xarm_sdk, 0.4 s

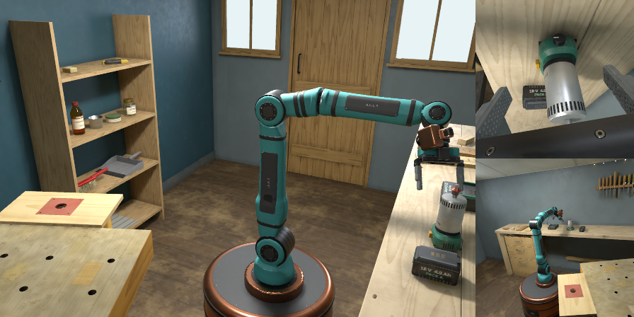R 539 325 1083, 51 -21 -84, 38 92 0, 110. Camera 1428 -620 1630, -88 29 -37, 31 95 0
arm.set_servo_cartesian([538.7, 325.1, 1083.1, -179.7, 33.3, 157.8])
arm.set_gripper_position(850)

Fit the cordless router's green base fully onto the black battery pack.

arm.set_servo_cartesian([557.8, 317.0, 1079.4, -179.8, 35.1, 157.8])
